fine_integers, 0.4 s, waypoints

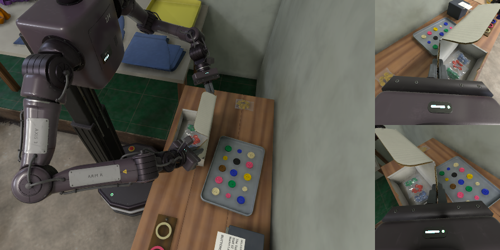R 502 -169 175, 45 67 -59, 81 -58 -3, 3. L 503 112 175, 46 -66 -59, -81 -59 3, 3. Base. Camera 568 -634 997, -14 56 -81, 97 23 0
50232,-16949,17529,-22008,-11145,-10945,277,50283,11181,17534,22111,-11066,11002,270,0,0,0

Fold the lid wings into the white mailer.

49748,-16478,17575,-23660,-8939,-11785,5,49713,10691,17593,23772,-8853,11933,0,1,7,2
